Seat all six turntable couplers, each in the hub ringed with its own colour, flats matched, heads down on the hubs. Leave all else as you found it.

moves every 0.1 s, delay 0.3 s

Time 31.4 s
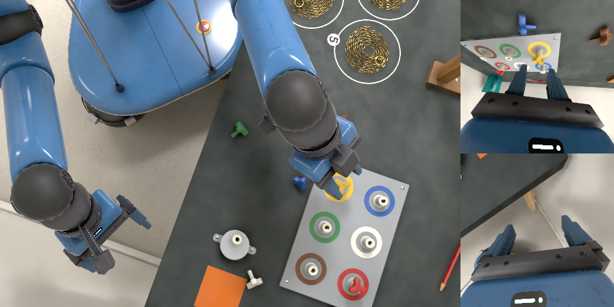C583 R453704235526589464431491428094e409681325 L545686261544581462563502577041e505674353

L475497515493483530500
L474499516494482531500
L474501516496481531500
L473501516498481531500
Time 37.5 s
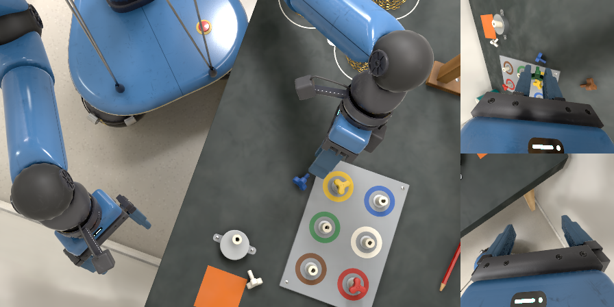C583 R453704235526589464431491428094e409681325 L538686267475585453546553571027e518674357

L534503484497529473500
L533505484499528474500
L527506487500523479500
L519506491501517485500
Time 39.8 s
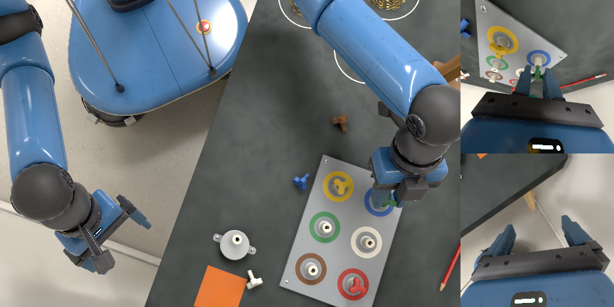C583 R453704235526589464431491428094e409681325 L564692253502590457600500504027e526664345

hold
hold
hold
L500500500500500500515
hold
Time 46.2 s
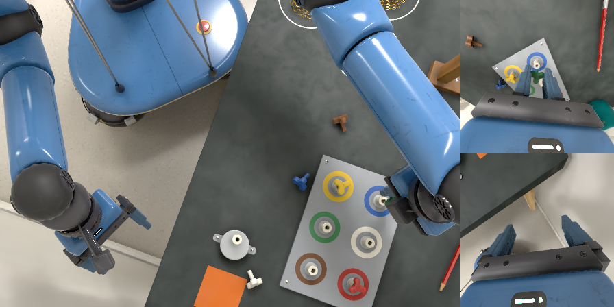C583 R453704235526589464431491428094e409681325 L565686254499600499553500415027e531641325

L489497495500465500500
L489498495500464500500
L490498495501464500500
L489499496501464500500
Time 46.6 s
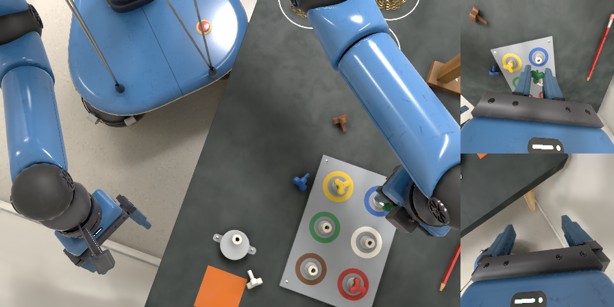C583 R453704235526589464431491428094e409681325 L562683252500600499579499438027e530640324

L489500496500464500500
L489501496500464500500
L489500495500464500500
L489501495500464500500
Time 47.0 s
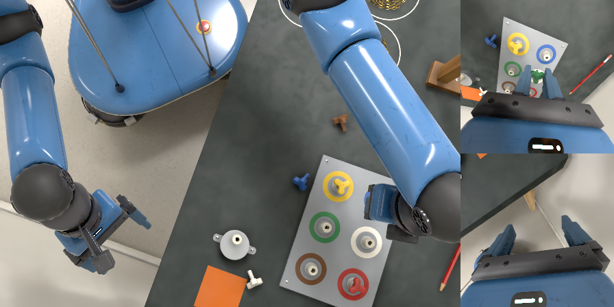C583 R453704235526589464431491428094e409681325 L558682250500600500599499488027e527639323

L489502495500463500500
L489502496500463500500
L489501496500464500500
L489502495501464500500
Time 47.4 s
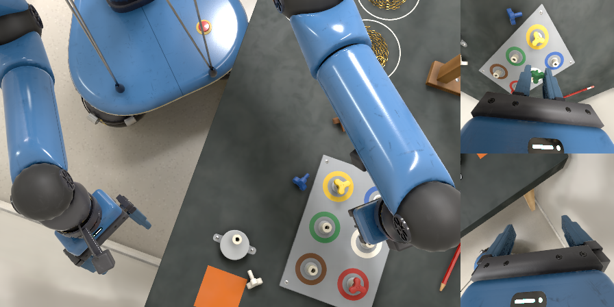C583 R453704235526589464431491428094e409681325 L553683248501600500591499542027e525639321

L490502495501464500500
L489503495500464500500
L489504495500464500500
L489505496500464500500
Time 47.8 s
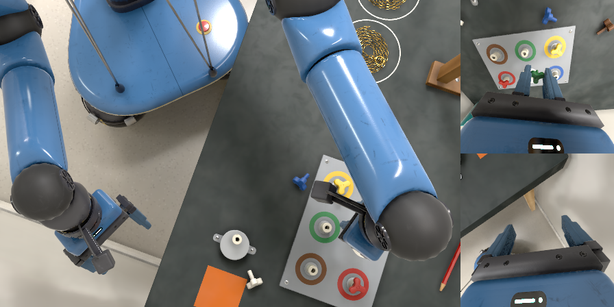C583 R453704235526589464431491428094e409681325 L548684246500600501555499584027e522638320

L489505496500464500500
L489507496500465500500
L491507496500471500500
L493507497500479500500
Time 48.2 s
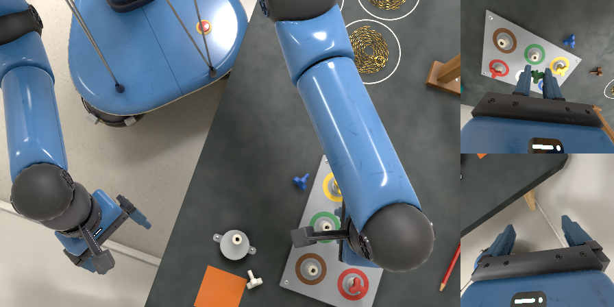C583 R453704235526589464431491428094e409681325 L543686244500600502503498600027e520637318

L496506498500487500500
L498505499500493500500
L500503500
hold
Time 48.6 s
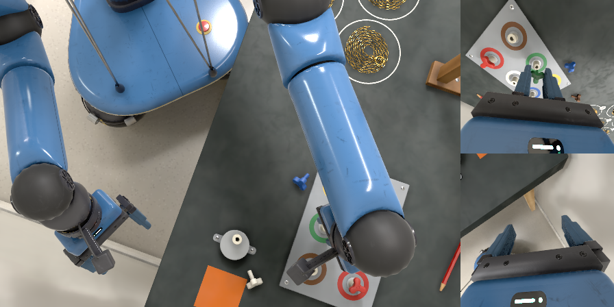C583 R453704235526589464431491428094e409681325 L539689242499600502461498592027e518636318

hold
L500499500
hold
hold
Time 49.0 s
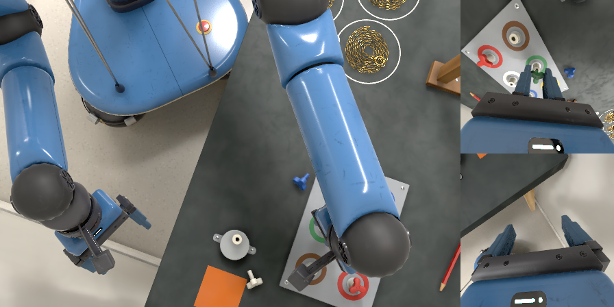C583 R453704235526589464431491428094e409681325 L539690242499600502455498589027e518636318

hold
L500501500
L501503500
L501504500
L500503501500499500490
L500503501500499500490
L500504500500500499490
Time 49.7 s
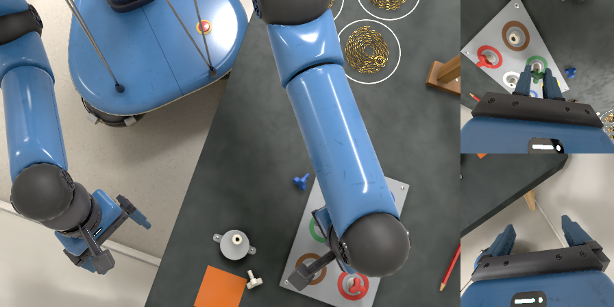C583 R453704235526589464431491428094e409681325 L539691242499600502455498589027e518636317

hold
hold
hold
hold
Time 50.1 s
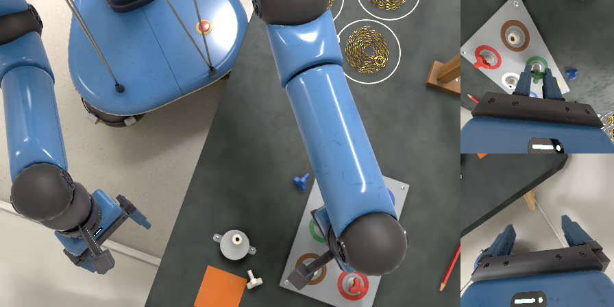C583 R453704235526589464431491428094e409681325 L539693242500600502454498589026e518636318

hold
L500503500
L500506500
L500509500
L500510500
L500509500
L500510500
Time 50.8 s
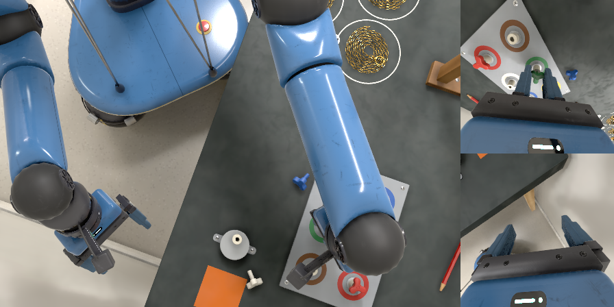C583 R453704235526589464431491428094e409681325 L539694242500600502454498589026e518636318

hold
L500506500500500501500
hold
hold
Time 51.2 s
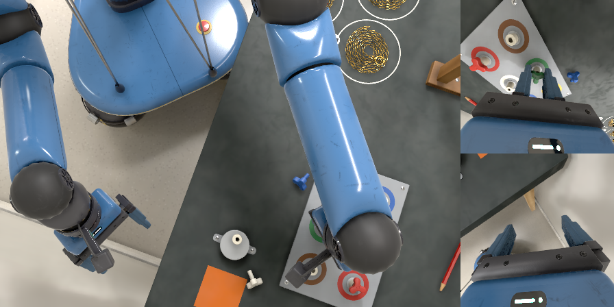C583 R453704235526589464431491428094e409681325 L539696242500600502454498589026e518636317

L500502500
L500499500
hold
L500499500500500500515
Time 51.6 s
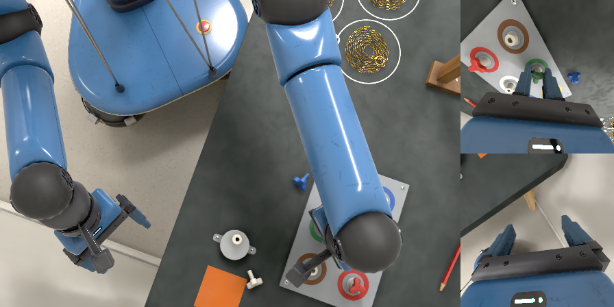C583 R453704235526589464431491428094e409681325 L539696242500600502455498589026e518636318

hold
hold
hold
L499499500
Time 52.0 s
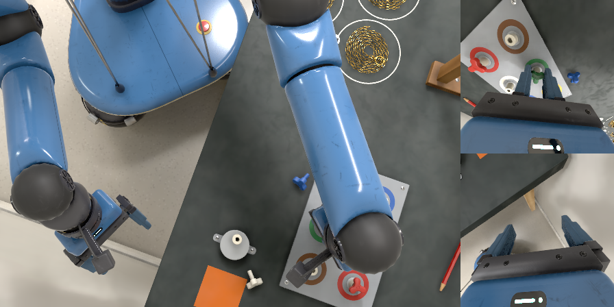C583 R453704235526589464431491428094e409681325 L539696242499600502455498589026e518637318

hold
L500499500
L500495500
L500490500
L500482500
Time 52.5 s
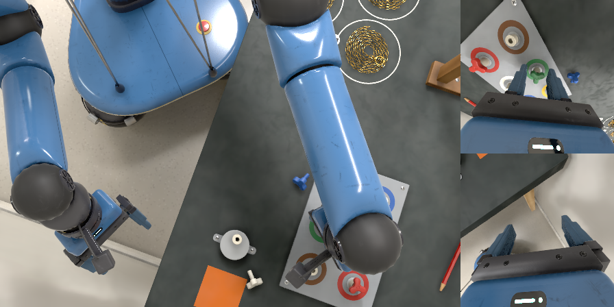C583 R453704235526589464431491428094e409681325 L539696242499600502455498589041e518636318

L500476501
L500477501
L500483500
L500491500
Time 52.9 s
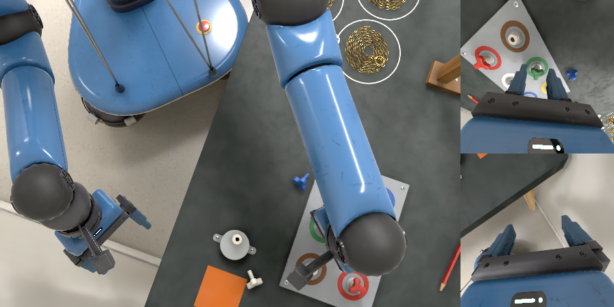C583 R453704235526589464431491428094e409681325 L539692242499600502455498589041e518636318

hold
hold
hold
L501495507497494501500
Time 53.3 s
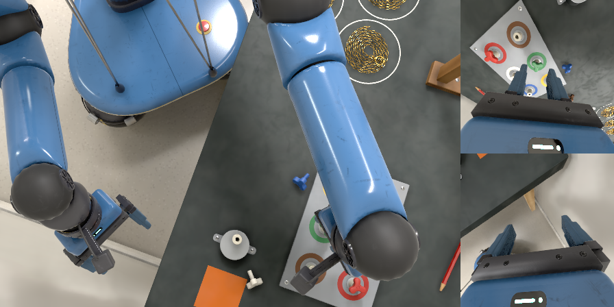C583 R453704235526589464431491428094e409681325 L539684242499600502455498589041e518635317

L502490514493488503500
L504493523490482504500
L505497529488477506500
L506500534487474507500
